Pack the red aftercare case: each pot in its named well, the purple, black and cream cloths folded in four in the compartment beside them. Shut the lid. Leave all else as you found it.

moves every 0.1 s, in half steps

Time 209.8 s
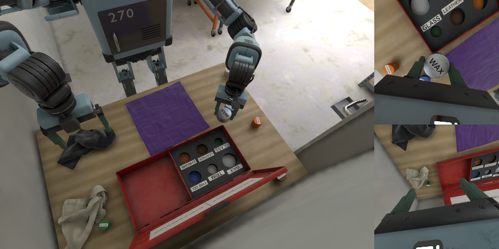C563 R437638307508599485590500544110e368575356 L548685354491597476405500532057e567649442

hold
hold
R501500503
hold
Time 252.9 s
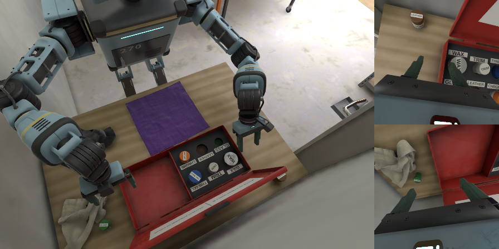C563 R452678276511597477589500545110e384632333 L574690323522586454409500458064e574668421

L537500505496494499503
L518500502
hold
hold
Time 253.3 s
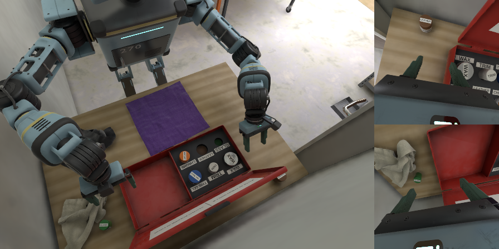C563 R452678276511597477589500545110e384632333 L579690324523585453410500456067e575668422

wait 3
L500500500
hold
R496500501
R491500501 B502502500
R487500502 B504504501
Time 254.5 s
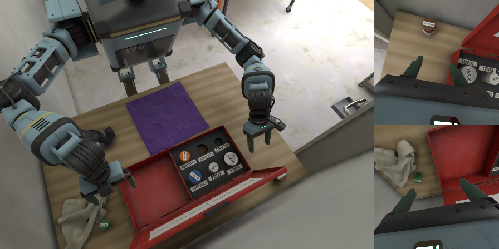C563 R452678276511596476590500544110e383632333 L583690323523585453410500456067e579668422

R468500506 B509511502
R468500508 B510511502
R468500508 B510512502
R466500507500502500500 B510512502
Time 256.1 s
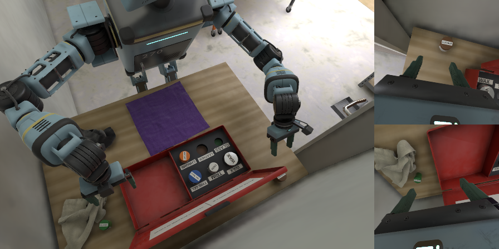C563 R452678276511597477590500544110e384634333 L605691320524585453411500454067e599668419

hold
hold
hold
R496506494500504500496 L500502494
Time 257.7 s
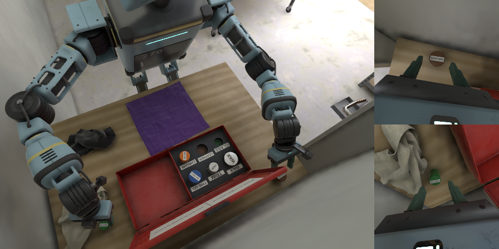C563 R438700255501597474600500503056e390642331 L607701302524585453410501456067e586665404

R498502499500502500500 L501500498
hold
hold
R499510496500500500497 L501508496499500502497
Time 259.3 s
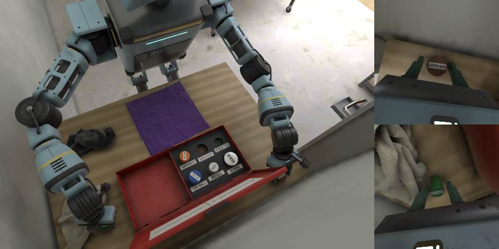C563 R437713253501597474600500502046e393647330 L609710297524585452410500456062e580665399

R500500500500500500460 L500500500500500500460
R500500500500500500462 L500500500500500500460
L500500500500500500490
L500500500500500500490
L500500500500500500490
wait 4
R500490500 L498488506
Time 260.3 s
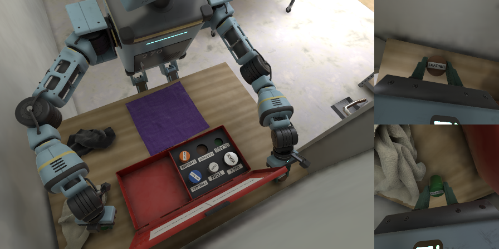C563 R437713253501597474600500502033e393647330 L609710297524585452410500456045e580665399

R499478502 L494474511
R499462502 L492456516
R499454502 L488446523
R500452506500498500500 L475446534500502500500e537500534
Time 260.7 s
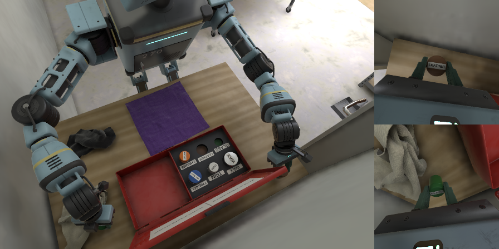C563 R437707253501597474600500502033e392645330 L607703300524585452410500456045e585666403

R503454510 L464456547502504501500e540508544
R503456516500498500500 L453464560502508501500e541516553
R503458520500496500500 L444470569499510502500
R503458522500496500500 L440470574499510502500
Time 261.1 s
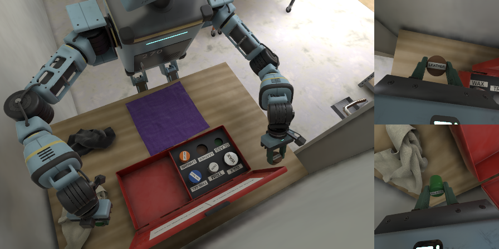C563 R438696256501597474600500505033e389641331 L597693313522584451408500460045e594669414

R505460523500496500500e485478505 L436472573502510501500
R510462525500496500500 L429474562502510501500
R517466529502496501500 L420478552502512501500
R528474535502492501500 L411482536501514503500
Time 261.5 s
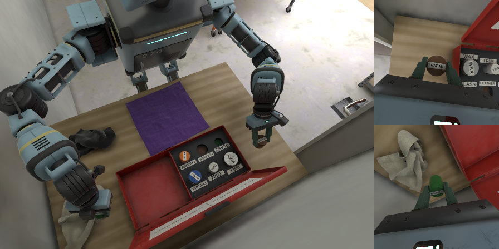C563 R440688262502597474600500508033e386637332 L582687328518585450405501468045e598672421

R536480542500488500500 L402488518501518503500
R543486545500488500500 L398494500500518500500e477504470
R546492544500488500500 L398498489500518500500e470502460
R550498545500488500500 L398500483500518500500e463504455
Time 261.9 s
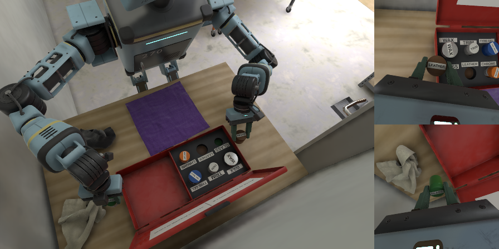C563 R450684271504597474599500516033e386636332 L561686330511585448402500480045e594673416

R550500545500488500500 L400502482500518500500e459504454
R548496545501488498500 L405500481499516502500e459500456
R546498544501488498500 L411502483499516502500
R539498535500490500500 L427508485500514500500
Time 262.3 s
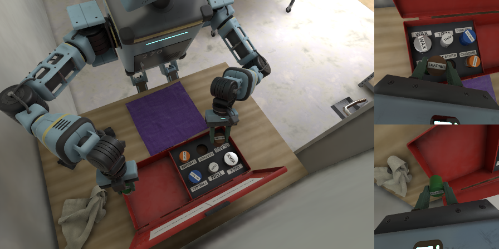C563 R460684281507596475597500525033e389636331 L539686326504585447400500493045e584674406

R529500525502492501500 L447514488500510500500
R521500518 L464520489
R515500516500496500500 L476524491
R512500513 L481530493
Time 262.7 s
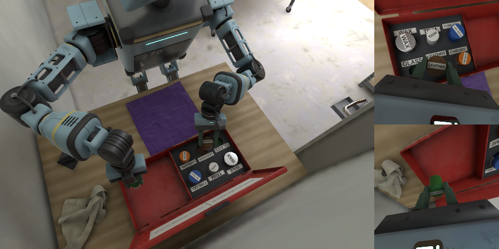C563 R466684285508597476595500530033e391636330 L530690324502585447400500497045e579676403

R511500510500498500500 L487532495
R512500508500498500500 L489528496
R510500508500498500500 L489524496
R504500506500498500500 L494514498
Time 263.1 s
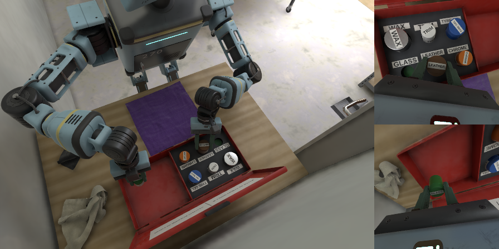C563 R468684287508597476595500531033e392636330 L528697323502585447400500497045e577679403

L498504499
R500498500
hold
L500500500
L500504500
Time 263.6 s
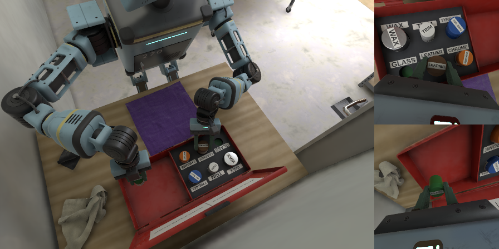C563 R468684288508597476595500532033e392636330 L527697323502585447400500497045e576679404

L500508500
L503510499
L503512499
L500512500
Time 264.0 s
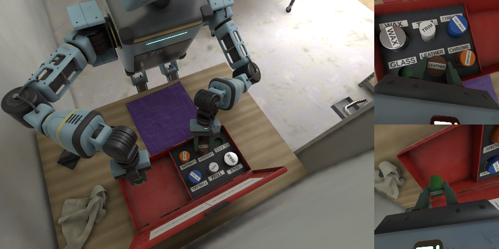C563 R468684288508597476595500532033e392636330 L528699323502585447400500497045e576680404

L500510500
L500510500
L500510500
hold
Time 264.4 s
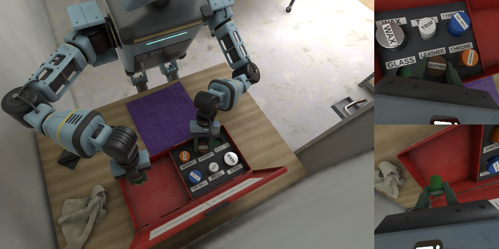C563 R468684288508597476595500532033e392636330 L528702323502585447400500497045e576681405

hold
hold
L500500500500500500510
hold
hold
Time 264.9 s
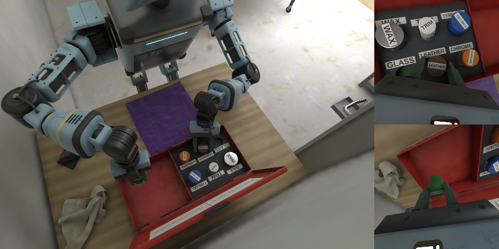C563 R468684288508597476595500532033e392636330 L528702322502585447400500497053e576681405

hold
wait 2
R503500503 L498490506
R509500505 L499476510
R514500509 L498460516
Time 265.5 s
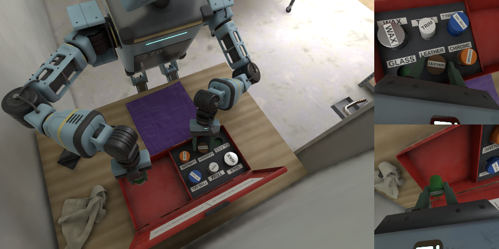C563 R469684288508597476595500532033e393636330 L527700324502585447400500497055e577681405

R517500512 L501452522
R524500517 L508454531503504499500e521478501
R533500520500498500500 L520462539506506500500e530478511
R545498529500494500500 L541472551511510500500
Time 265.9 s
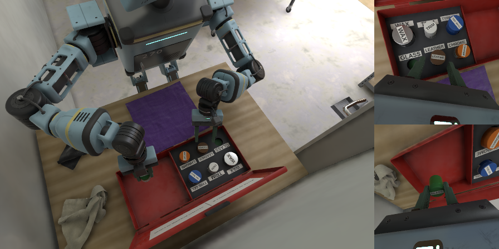C563 R474684292508597476595500532033e397635328 L529690330501586449400500499055e581677405

R556500535500494500500 L554484562513516498500
R559500538500494500500e548492490 L563488569513518498500
R561500539500492500500e548490491 L564488570515518499500e557484554
R561498539500492500500 L564488570516518497500e565462557
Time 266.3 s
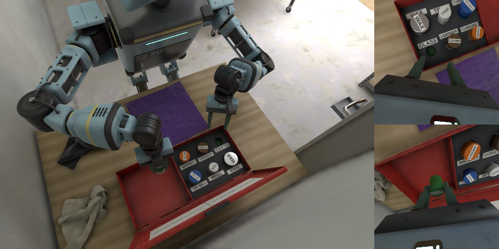C563 R487684299509597476593500537033e406634326 L543687344496590458401501512055e593674415

R559500538500492500500 L563488567516516497500e561458560
R559500538501494498500 L564490570517516500500e552468563
R561500539501494498500 L564488570517518500500e552458569
R567502543500492500500 L563488569516520497500e547456570
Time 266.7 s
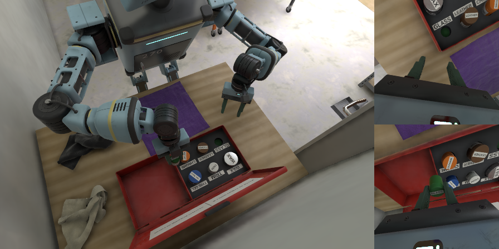C563 R500684307511597477591500542033e418634325 L557684359493595469403501525055e606665429

R574502548500492500500 L561488568514520496500
R576506550500494500500 L554492564511522498500
R578506549500494500500 L549492558510524497500
R580508550500494500500 L543494551508524496500
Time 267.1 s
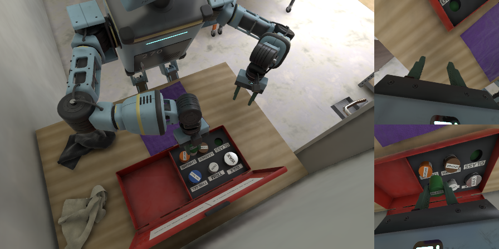C563 R517685317512597477588500547033e434634326 L569682373491597479409501541055e613660444

R580508550500494500500 L540494548508522496500
R578510549501494498500 L538496548508522496500
R572510547501494498500 L537496545508520496500
R561510539500494500500 L532496537508518496500
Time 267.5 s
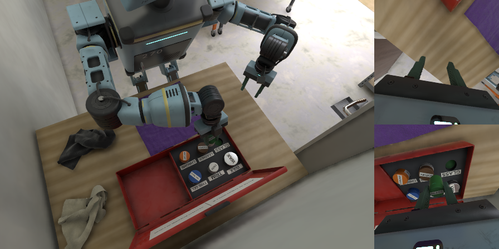C563 R535687327513597478586500551033e451635330 L578681383491599486417501556055e616656454

R547512529 L524496528505516498500
R533520520 L515498518503510499500
R523524512 L509498512
R516528508
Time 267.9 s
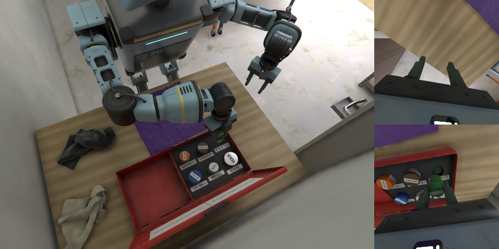C563 R543691332513597478586500552033e459637334 L582680388491599489422500563055e616655459

R511530506
R509528505
R507524505
R503514503
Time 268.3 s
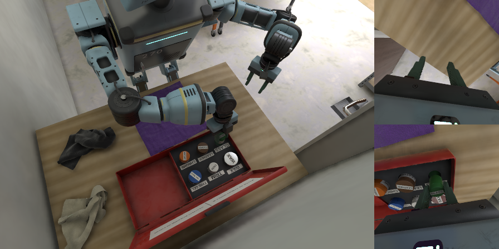C563 R545697333513597478586500552033e462640335 L582680388491599489422500562055e616655459

R500504500
hold
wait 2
R498504499
R497508497
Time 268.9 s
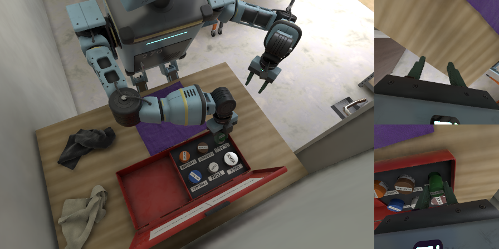C563 R545698333513597478585500552033e462641335 L582680388491599489422500562055e616655459

R497512497
R498512499
R500510500
R500510500
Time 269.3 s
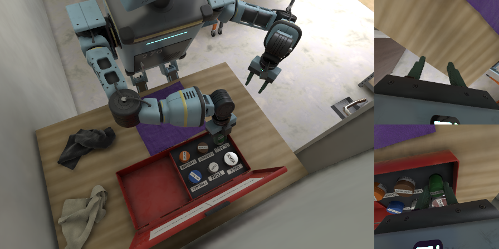C563 R545701333513597478586500552033e461642335 L582680388491599489422500562055e616655459

R500512500
R500512500
R500510500
R500508500
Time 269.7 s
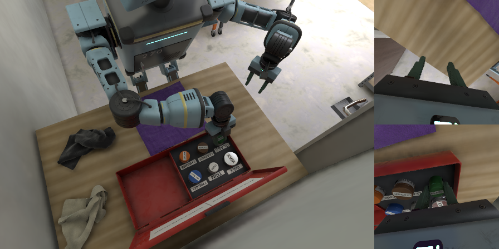C563 R545703333513597478586500552033e461643335 L582680388491599489422500562055e616655459

R500506500
hold
hold
hold
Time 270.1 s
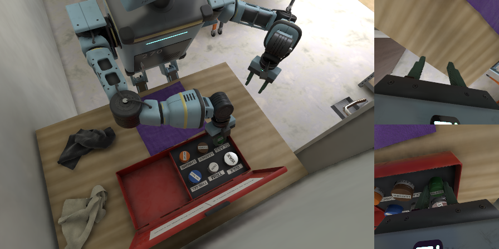C563 R545704333513597478585500552033e461644335 L582680388491599489422500562055e616655459

R500500500500500500512
hold
hold
hold
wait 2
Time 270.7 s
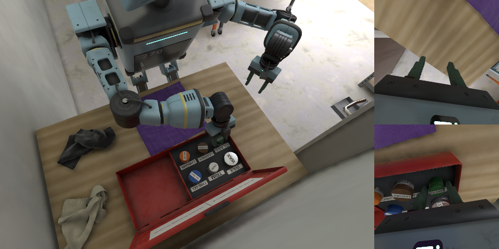C563 R545704333513597478586500552045e461644335 L582680388491599489422500562055e616655459

R499488502
R498476506
R495462507
R494454506500500500503
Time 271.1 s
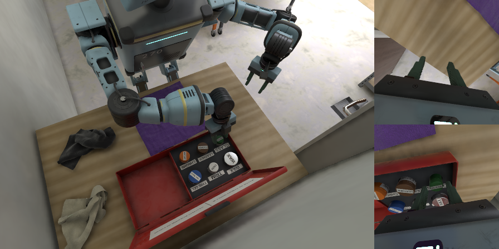C563 R544698334514597478586500552046e461641334 L582680388491599489422500562055e616655459

R485448505
R477446505500500500506
R468450501
R464456500
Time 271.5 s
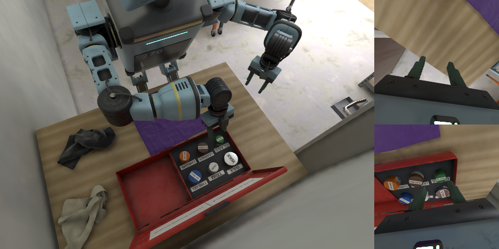C563 R538687335514597478586500552054e456635332 L582680388491599489422500562055e616655459

R470468500
R481478500
R489490500
R496496499500500500503
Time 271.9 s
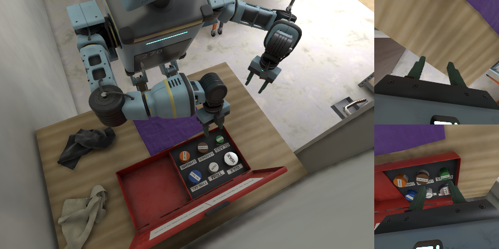C563 R535683335514597478585500552056e452632331 L582680388491599489422500562055e616655459

hold
hold
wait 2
B495500500
B483500500
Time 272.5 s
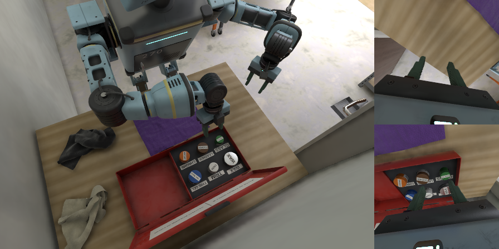C563 R535683335514597478585500552057e452632331 L582680388491599489422500562055e616655460

B469500501
B461500501
B463500501
B475500501
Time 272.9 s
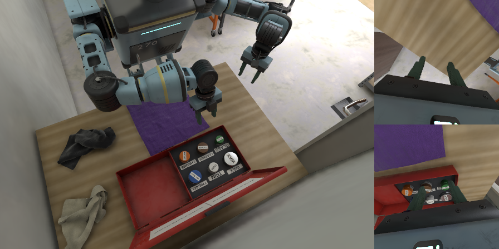C563 R528682349514596478585500552057e445632344 L575680403491599488422501562055e610655473

L505504493
hold
hold
hold
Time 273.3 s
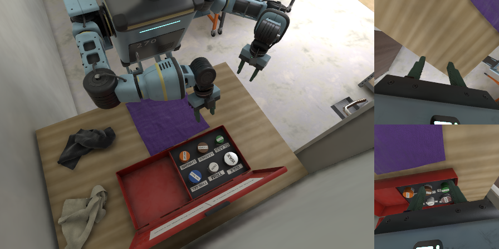C563 R528683350514597478585500552057e444632346 L575681403491599489422500562055e609655476

R498498506
hold
hold
hold
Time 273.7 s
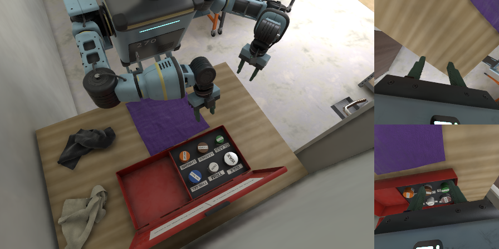C563 R527683351514597478585500552057e445632346 L575680404491599489422500562055e609655476

hold
R493500502500504500500 L494500500
R487502500502510501500 L489502496500502500500
R477504498503516499500 L479504493501504498500
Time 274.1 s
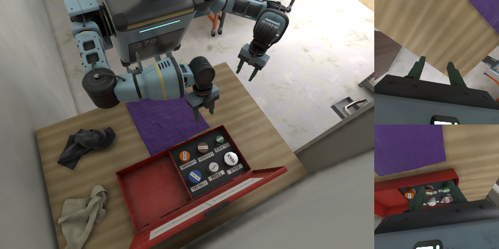C563 R526683351513597478587500549057e444632346 L574680404491599489422500563055e608655475

R468504501504522499500 L472506490503506499500e499500474
R459504502504526499500 L464506489503506499500e498498470
R455504501504530499500 L460506488501506498500e497498467
R455506501506532500500 L458506487501508498500e498492465
